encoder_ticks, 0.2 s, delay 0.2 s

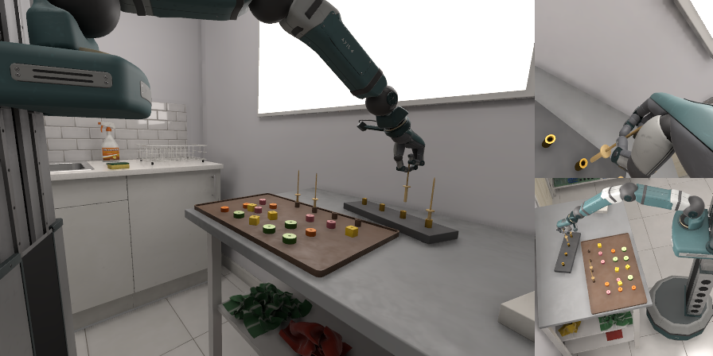R joints 3 73 55 9 0, 834 -30 162, 11 -1 -99, 99 -6 11, 0, tips 17 37 106, 19 52 108, 7 44 68. Torso joints 845. Base. Camera 185 -549 257, 37 92 -16, 93 -37 2
2086,2875,2676,2147,2047,0,17,37,106,19,52,108,7,44,68,845,0,0,2048

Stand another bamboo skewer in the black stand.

2085,2894,2664,2137,2057,0,18,40,105,20,50,106,7,44,68,845,0,0,2048
